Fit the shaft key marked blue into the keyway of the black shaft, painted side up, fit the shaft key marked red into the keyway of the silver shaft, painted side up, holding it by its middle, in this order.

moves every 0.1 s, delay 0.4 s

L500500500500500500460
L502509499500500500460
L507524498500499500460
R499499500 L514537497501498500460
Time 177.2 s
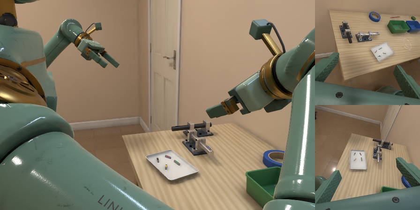C517 R535535377474546585580461546110e516551281 L454535494576559474479486403110e364552487

L520545494501498500470
L526547490501498501500
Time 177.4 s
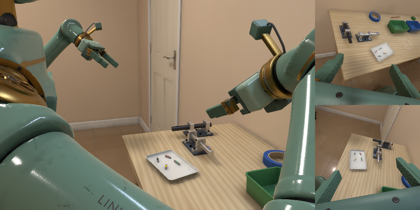C517 R535535377474546585580461546110e516551281 L455537493576559474479486403070e364552487

R500500499 L532545486501497501500
L538538482502497500500
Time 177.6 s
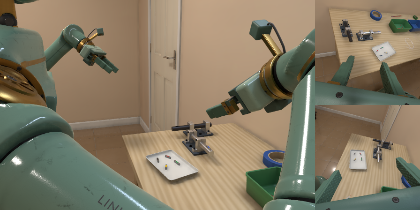C517 R535535377474546585580461546110e516551281 L458545493576560476480486403030e363556484

L543531479502498500500e522504510
L545524477506502501500e531495519
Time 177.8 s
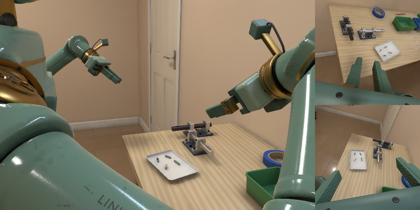C517 R535535377474546585580461546110e516551281 L464555491576561477481486403022e364559483

L543517476512507502500e537485525
L541512477515510503500e545489522
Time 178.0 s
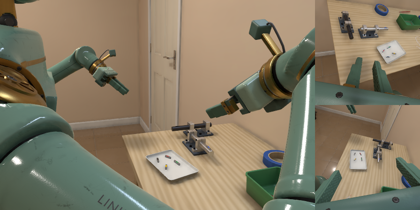C517 R535535377474546585580461546110e516551281 L472565487576561479484488402022e366561484

L540507478516512503500e553500514
L541503478517512503500e559507506
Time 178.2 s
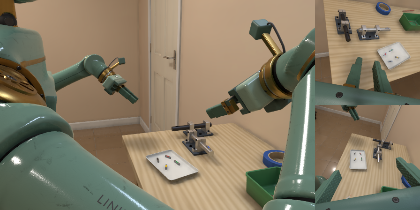C517 R535535377474546585580461546110e516550281 L482570482575563481482491402022e373560488

L544501476518513503500e566506501
L548500473519514504500
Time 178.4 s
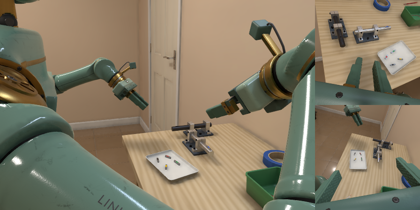C517 R535535377474546585580461546110e516551281 L492574477572567482475502403022e383557493

L548500472518515506500
L545501473517517510500
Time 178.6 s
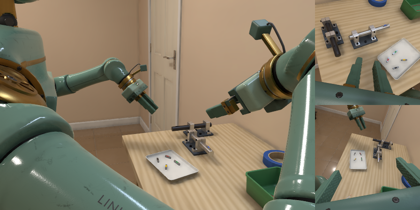C517 R535535377474546585580461546110e516550281 L501575472568571484466513407022e396559494

R499499500 L540504475514519515500
L537507477512520519500
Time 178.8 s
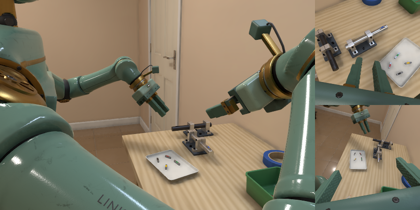C517 R535535377474546585580461546110e516551281 L512575466564575487455524414022e412559494

L534511478511520522500
L531515479510519522500
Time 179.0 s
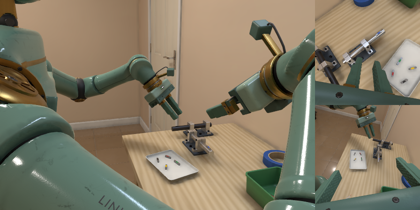C517 R535535377474546585580461546110e516551281 L522576460557582489442530424022e427556492

L525520484510518521500
L517525489509517519500
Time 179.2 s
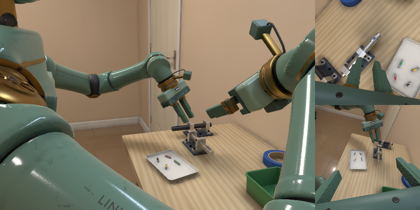C517 R535535377474546585580461546110e516551281 L530578455543590489427527437022e442550487

L508522495507513514500
L501516499505509509500
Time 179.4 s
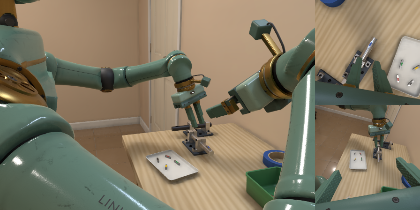C517 R535535377474546585580461546110e516551281 L537582450525596491415517451022e456543478

L499508501503505504500
L500502500
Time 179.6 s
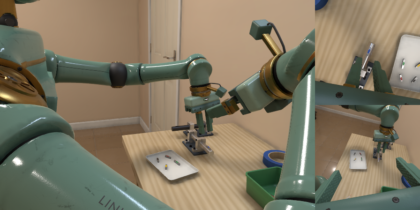C517 R535535377474546585580461546110e516551281 L541587447509600496407507463022e466538468

hold
hold
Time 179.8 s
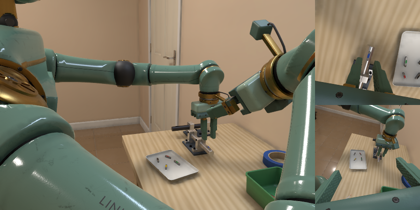C517 R535535377474546585580461546110e516551281 L542591447501600499405501470022e470537462

L500507498500500500491
L500513496
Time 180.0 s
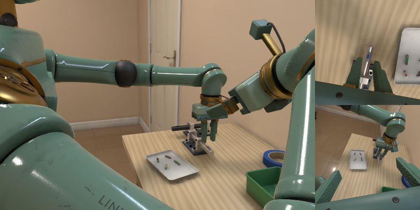C517 R535535377474546585580461546110e516551281 L542592447500600500404500472022e470537461

L500512497
L499507499
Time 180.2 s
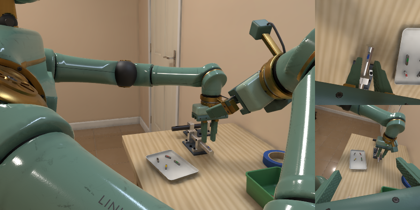C517 R535535377474546585580461546110e516551281 L542592447500600500404500472022e470537461

L499505500
L499503500
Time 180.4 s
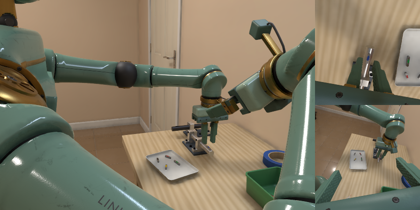C517 R535535377474546585580461546110e516551281 L542595446500600500404500472013e471538460

hold
L500500500
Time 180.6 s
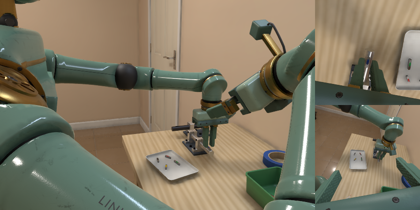C517 R535535377474546585580461546110e516551281 L542597446500600500404500472013e470539460

L500500500500500500487
hold
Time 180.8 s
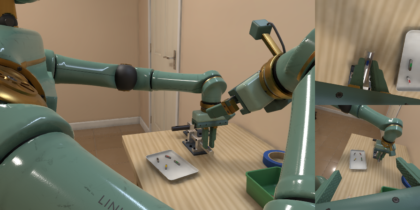C517 R535535377474546585580461546110e516551281 L542598446500600500404500472013e470540460

hold
hold
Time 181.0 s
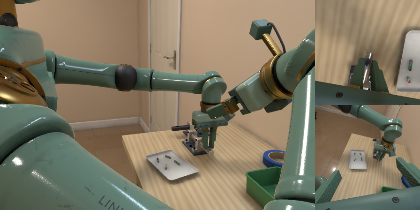C517 R535535377474546585580461546110e516551281 L542598446500600500404500472013e470540460

hold
hold
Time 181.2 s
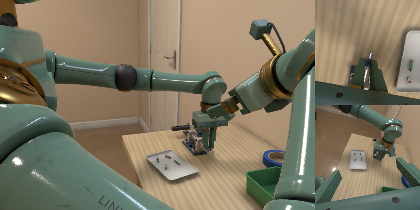C517 R535535377474546585580461546110e516551281 L542598446500600500404500472005e471539460

L499497500
L499493500500499500500
L498485503500493500500
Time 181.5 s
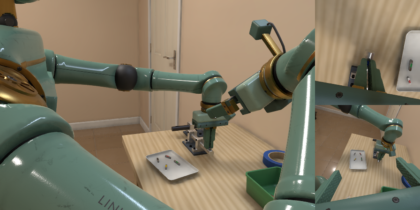C517 R535535377474546585580461546110e516551281 L542598446500600500404500472005e471540460

L495480508500486500500
L490483518500479500500
L486488529500474500500
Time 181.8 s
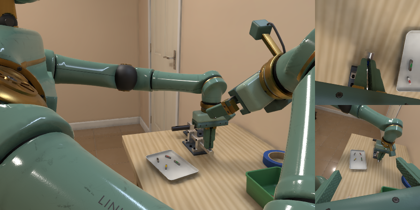C517 R535535377474546585580461546110e516551281 L542597446500600500404500472005e470539460

L484494534499471501500
L484498535499470501500
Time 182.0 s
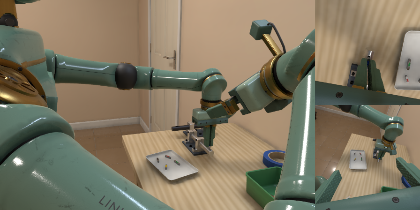C517 R535535377474546585580461546110e516551281 L542593447500600500406500465005e470537462

L484499535500471500500
L483499535501471500500
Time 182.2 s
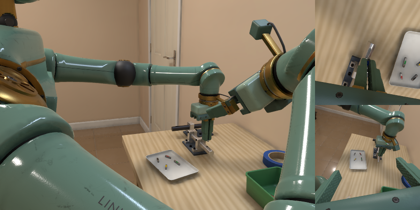C517 R535535377474546585580461546110e516551281 L539590452500600500414501448005e466536468

L483500535500471500500
L484500534500471500500
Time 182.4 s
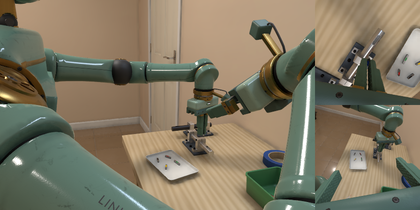C517 R535535377474546585580461546110e516551281 L536589460500600499428500430005e463537473

L484499534500471500500e484495516
L483500535500471501500e484494515
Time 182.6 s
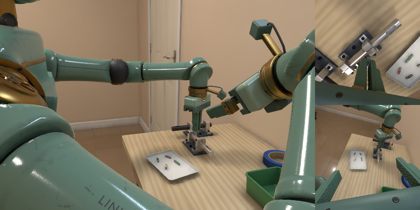C517 R535535377474546585580461546110e516551281 L532589467500600500446500416005e459537477

L484501534500471500500
L485504532500473500500
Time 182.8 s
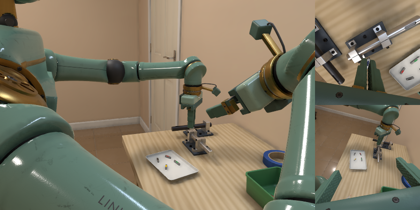C517 R535535377474546585580461546110e516551281 L528589475500600500466500406005e455538481

L489507523500479500500
L493509513501486500500
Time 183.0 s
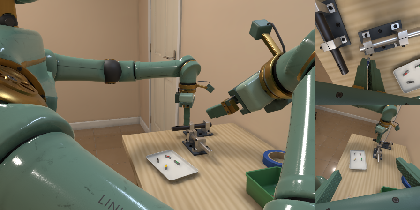C517 R535535377474546585580461546110e516551281 L525589483500600500488500401005e451537485

L497505505501493500500
L499501501
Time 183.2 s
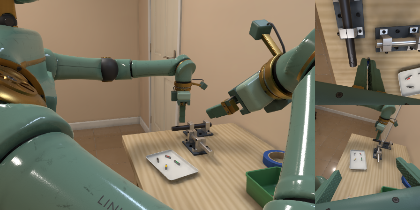C517 R535535377474546585580461546110e516551281 L521590490500600500510500401005e448537487

hold
L500499500500500500500
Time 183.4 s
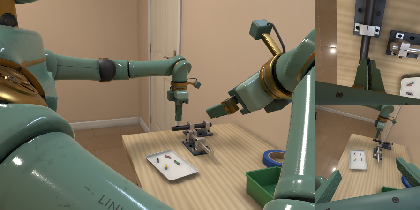C517 R535535377474546585580461546110e516551281 L519592495500600500525500403005e447539488

L500499500
L500500500
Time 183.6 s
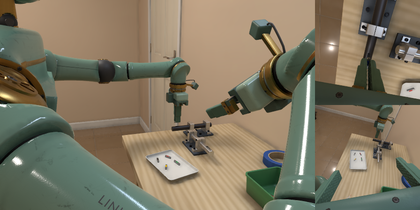C517 R535535377474546585580461546110e516551281 L519593496500600500528500404005e446539488

L500505500
L501509499
L501509499
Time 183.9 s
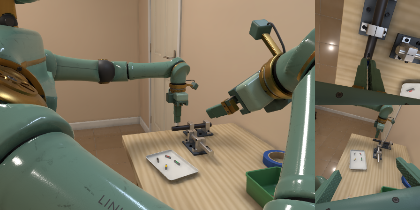C517 R535535377474546585580461546110e516551281 L519593496500600500529500404005e447539488

L500506500
L500503500
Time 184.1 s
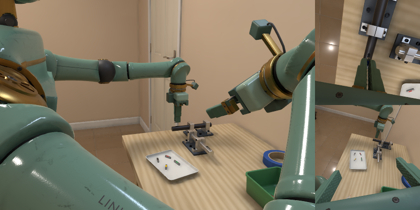C517 R535535377474546585580461546110e516551281 L519593496500600500529500404005e447539487

L500502500
hold
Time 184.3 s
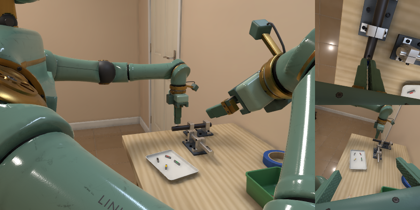C517 R535535377474546585580461546110e516551281 L519595496500600500528500404005e447540487

L500502500
hold
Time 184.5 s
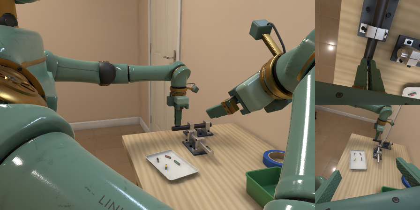C517 R535535377474546585580461546110e516551281 L519597496500600500529500404005e447541487

hold
hold
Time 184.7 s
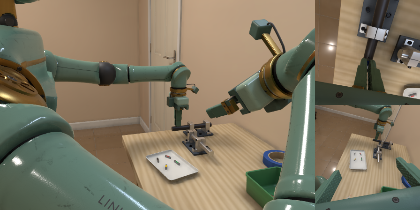C517 R535535377474546585580461546110e516551281 L519597496500600500528500404005e447541486

L499502500
L499502499500501500500
hold
L499500499
hold
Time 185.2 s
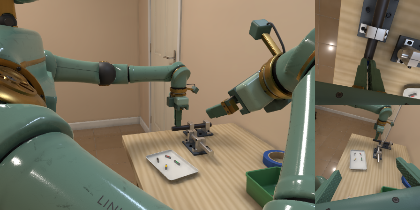C517 R535535377474546585580461546110e516551281 L519597496500600500528500404005e447541487

L498500499
hold
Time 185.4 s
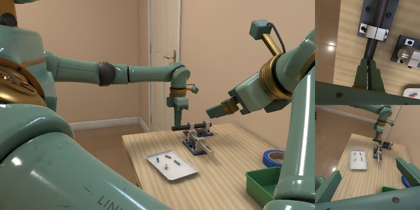C517 R535535377474546585580461546110e516551281 L519598496500600500528500404005e447541487

hold
L499501499
L500502499499500501517
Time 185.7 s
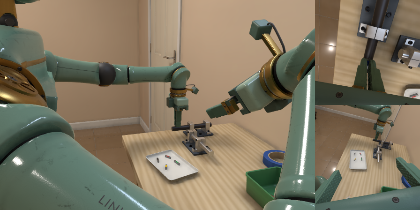C517 R535535377474546585580461546110e516551281 L519598496500600500528500404005e447541487

L500501500
L500500500500500500500
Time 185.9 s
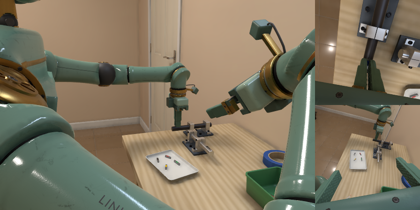C517 R535535377474546585580461546110e516551281 L519598496501600501528500404005e447541487

hold
hold
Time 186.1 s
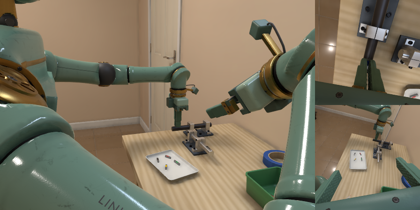C517 R535535377474546585580461546110e516551281 L519598495500600500528500404020e447541486

hold
L500494500
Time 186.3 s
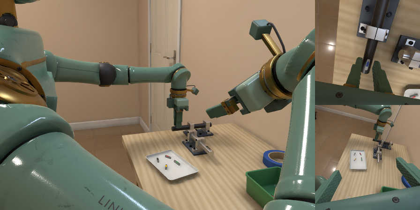C517 R535535377474546585580461546110e516551281 L519598495500600500528500404022e447542486

L499489499501501499500
L499482494505505493500
L500478488510510486500
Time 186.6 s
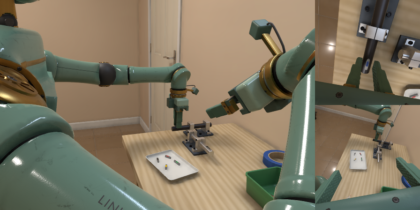C517 R535535377474546585580461546110e516551281 L519598495500600500528500404022e447542486

L498483479513513482500
L496491470513515481500e467506515
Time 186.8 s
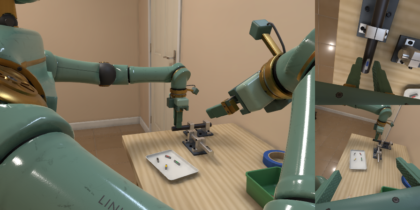C517 R535535377474546585580461546110e516551281 L520597495500600500528500404022e447540487

L495495466514516480500
L495496465514516480500
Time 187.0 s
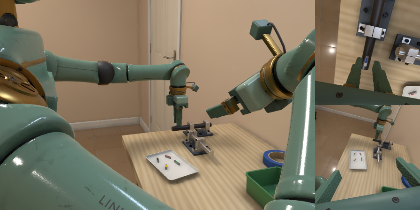C517 R535535377474546585580461546110e516551281 L520592494507600506523504403022e441540491

L495497466511515484500
L495497467509515488500e491492505
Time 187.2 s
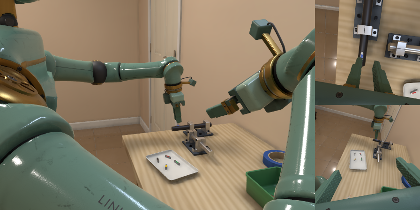C517 R535535377474546585580461546110e516551281 L519589489523596515513512402022e434542494

L492500465504515499500e504479504
L488503463499515515500e518480499
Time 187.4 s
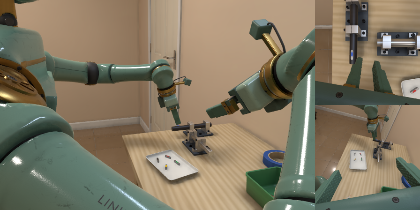C517 R535535377474546585580461546110e516551281 L518588481539589522504522403022e428544496

L486507462496516524500
L486511463495516526500
